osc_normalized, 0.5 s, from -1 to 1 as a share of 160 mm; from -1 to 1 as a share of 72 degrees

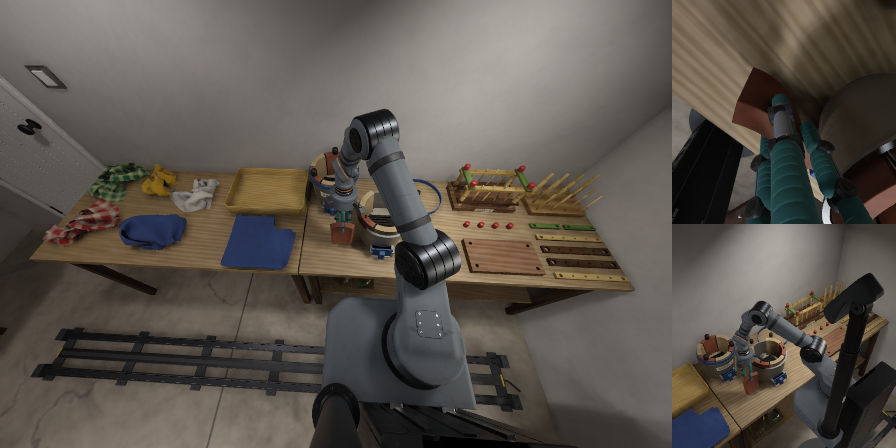R 522 174 148, -10 -1 -99, 99 0 -10, 32. Base. Camera 11 173 950, 54 3 -84, 6 -100 0

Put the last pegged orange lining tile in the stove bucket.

[0.003, -0.010, 0.642, 0.000, 0.000, 0.000, 1.00, 0.000, 0.000, 0.000]
